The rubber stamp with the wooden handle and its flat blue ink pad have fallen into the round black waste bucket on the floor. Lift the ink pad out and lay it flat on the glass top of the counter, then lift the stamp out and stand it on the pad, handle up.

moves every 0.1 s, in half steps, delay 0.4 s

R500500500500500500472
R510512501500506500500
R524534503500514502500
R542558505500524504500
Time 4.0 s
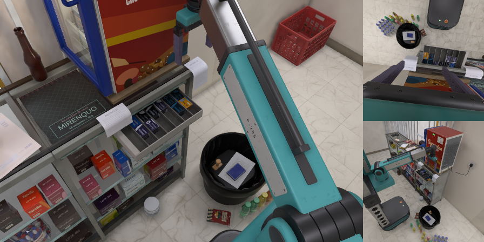C553 R515668448500600500424500435128e523605425

R556576507500532504500
R564584508498536502500
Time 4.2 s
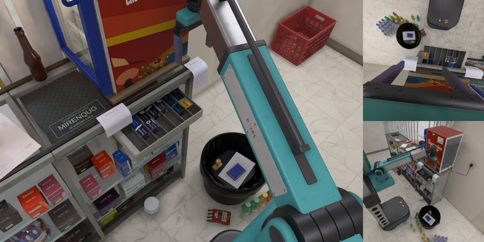C553 R516669448500600500424500435128e523605425

R566586506498538502500
R564584506498538504500
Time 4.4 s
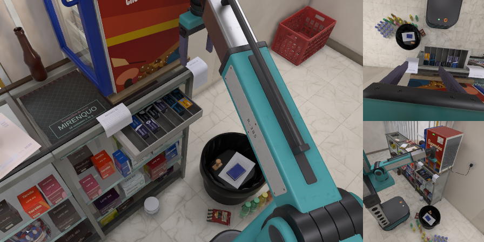C553 R519673448499600500420499441100e526608425

R564582506498538504500
R564582508496538501500
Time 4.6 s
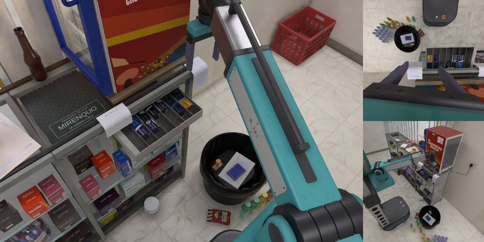C553 R525682449498600500413498451100e532615425

R564582508494538501500
R564582508494538501500
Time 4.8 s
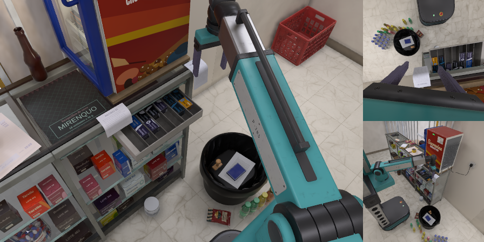C553 R532691450497600499407496464100e538623426

R562582506496538501500
R562582506496538500500
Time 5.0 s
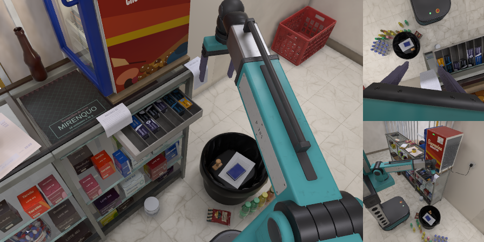C553 R539700450495600498403495478100e545631427

R562582506494538499500
R564584508494538499500
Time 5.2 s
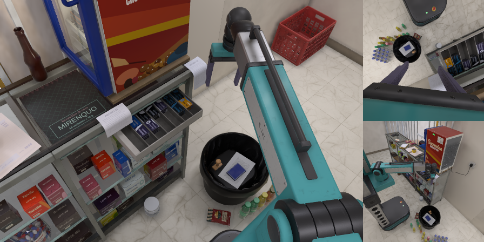C553 R546709451494600496401493492100e552638428

R562584508494536499500
R562584506494536499500
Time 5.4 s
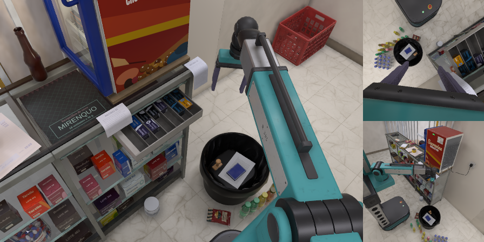C553 R553718452492600496401493507100e558646430

R562586508494538499500
R562590508494538499500
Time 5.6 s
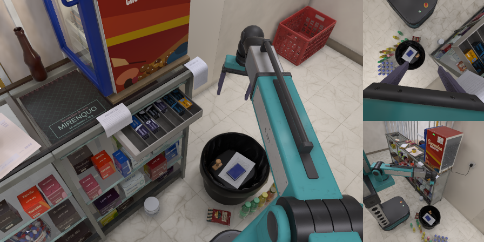C553 R559727452492599494403493521100e564654431

R560592507494536499500
R558594505492534499500
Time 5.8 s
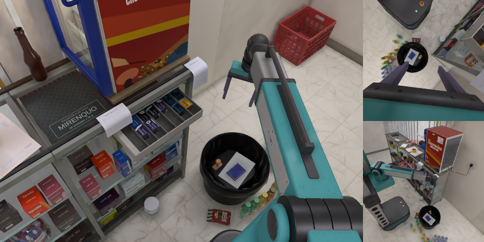C553 R566736453491599493406494534100e570661433

R556596505492534499500
R548600506494530497500
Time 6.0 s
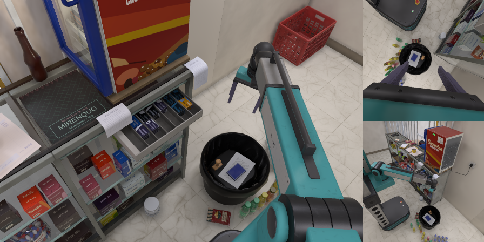C553 R573746454489599492412495548100e577670434

R542602505496524498500
R530598504496516498500
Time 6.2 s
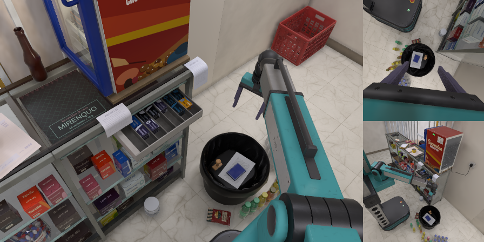C553 R579756454488599491419496559100e583678436

R516586502498510500500
R504568500
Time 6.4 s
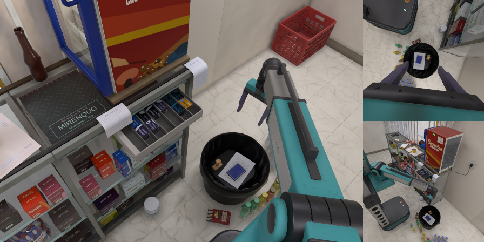C553 R585767455487599489428498569100e589688439

R500550500
R500530500
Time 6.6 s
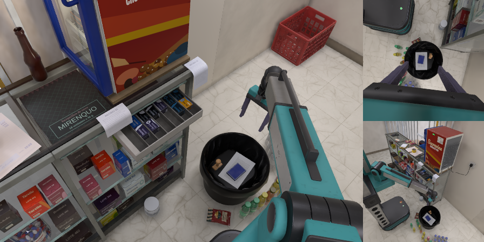C553 R589778455487598489433500575100e593698440

R500512500
hold
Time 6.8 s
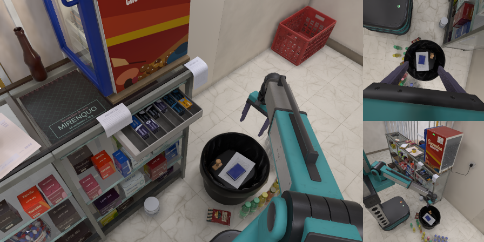C553 R590787456486598488435500576100e595706441

hold
hold
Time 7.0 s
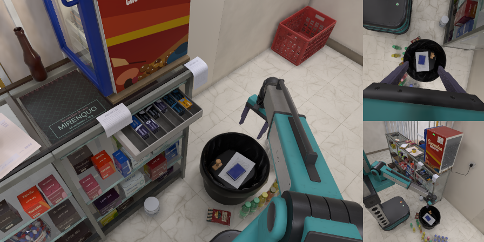C553 R590792456486598488435500576100e596711441

R500502500
R500508500e500508500
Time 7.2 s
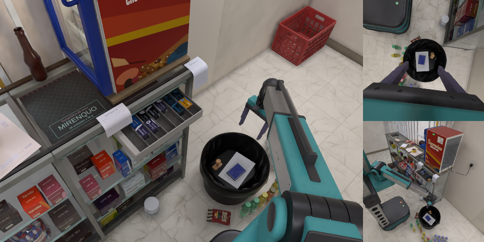C553 R590792455486598489435500576100e595713441

R500516500e500516500
R500522500e500522500
R500528500e498530500
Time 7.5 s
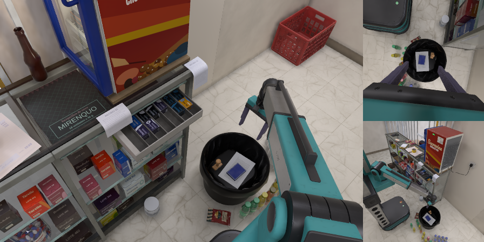C553 R590792455486598489435500576100e595713441

R500536500e496538500
R500544500e500544500
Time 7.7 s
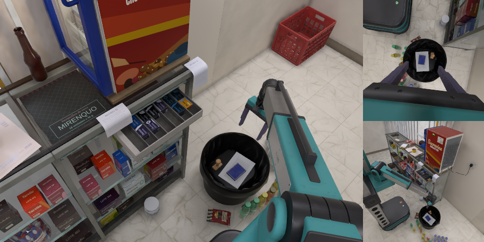C553 R590794455486598489435500576100e595714441

R500548500e498548500
R500550500e498550500
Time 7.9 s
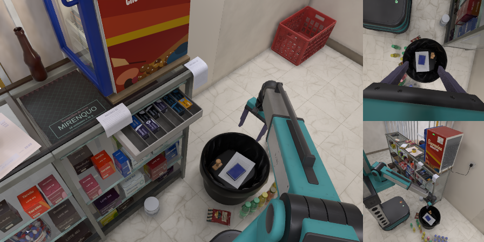C553 R590796455486598489435500576100e595716441

R500550502e498550502
R500548502e498548502
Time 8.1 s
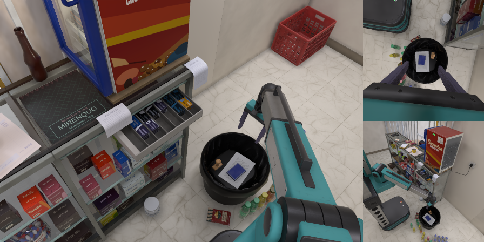C553 R590801455487598489435500576100e595720441

R500540500e500542498
R500538500e500540498
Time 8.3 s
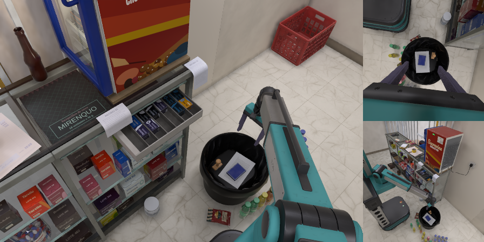C553 R590806455487598488435500576100e595725441

R500540500e500540500
R500540500e500540500
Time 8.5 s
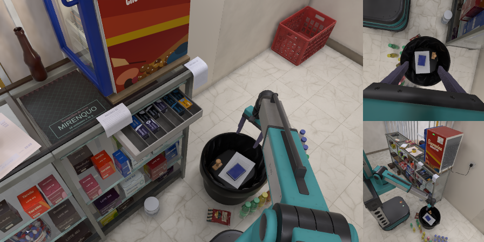C553 R590812456487598488435500576100e595731441

R500538500e500540498
R500542500e498542500
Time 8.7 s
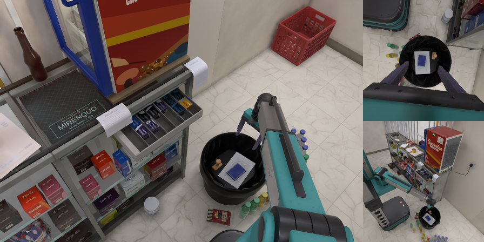C553 R590816455486598489435500576100e595735441

R500538500e498540500
R500540500e498540500
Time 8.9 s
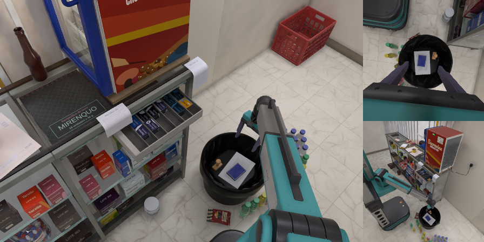C553 R590820455486598489435500576100e595740441

R500536500e498538500
R500540500e498540500
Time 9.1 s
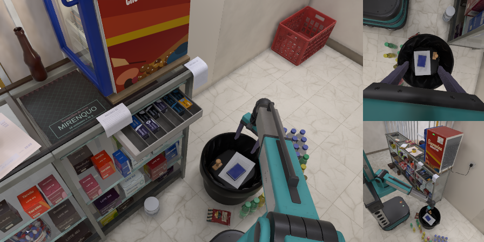C553 R590825455486598489435500576100e595744441

R500538500e500538500
R500534500e498536500
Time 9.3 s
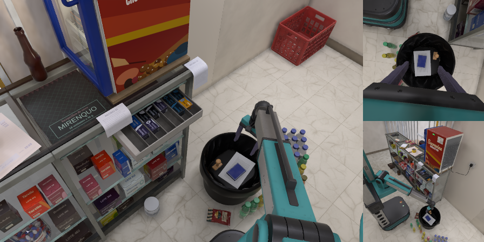C553 R590829455487598489435500576100e595748441

R500538500e498538500
R500536500e498538500
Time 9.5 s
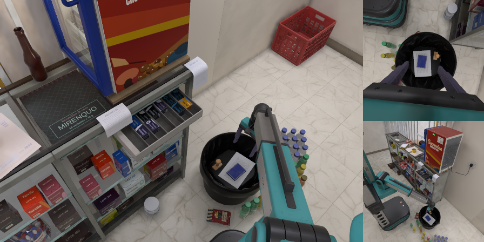C553 R590833455487598489435500576100e595752441

R500540500e498540500
R500540500e498542500
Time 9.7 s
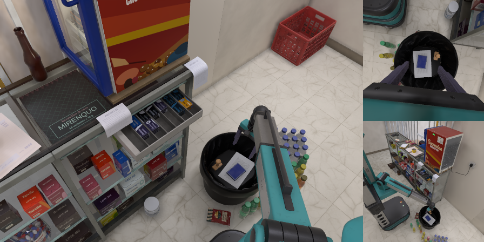C553 R590837455486598489435500576100e595757441

R500542500e498542500
R500536500e498538500
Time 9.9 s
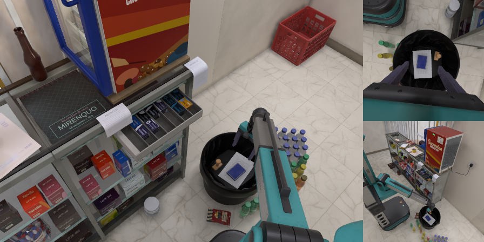C553 R590841455487598489435500576100e595760441

R500538500e498538500
R500534500e498536500
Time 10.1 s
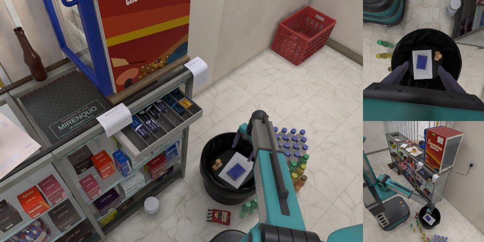C553 R590845455487598489435500576100e595765441

R500538502e500540500
R500542500e498544500
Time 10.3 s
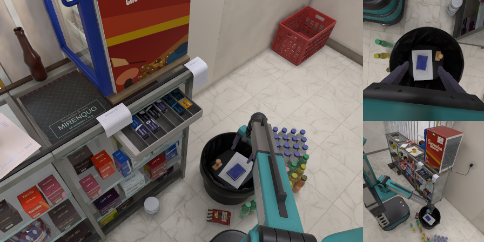C553 R590850455487598489435500576100e595769441

R500546500e498546500
R500540500e500540500
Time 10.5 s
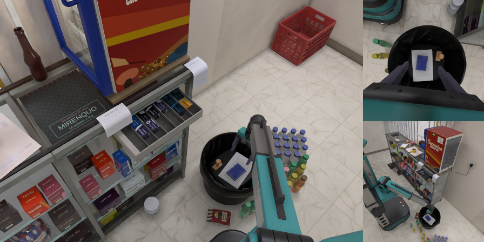C553 R590854455487598489435500576100e595773441

R500534500e498536500
R500538500e500538500
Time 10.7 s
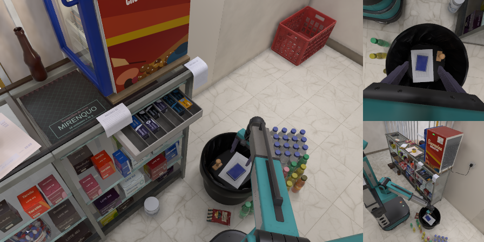C553 R590858456486598489435500576100e595777441

R500542500e500542500
R500540500e500540500
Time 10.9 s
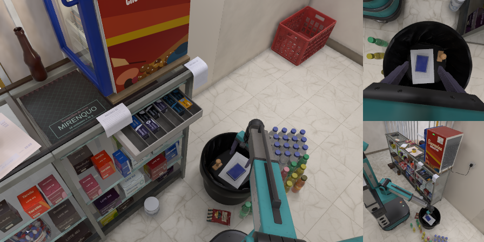C553 R590863455487598489435500576100e595782441

R500534500e498536500
R500526500e498530498
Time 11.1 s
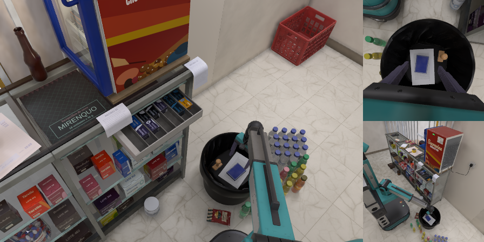C553 R590866455487598489435500576100e595786441

R500518500
R500512500
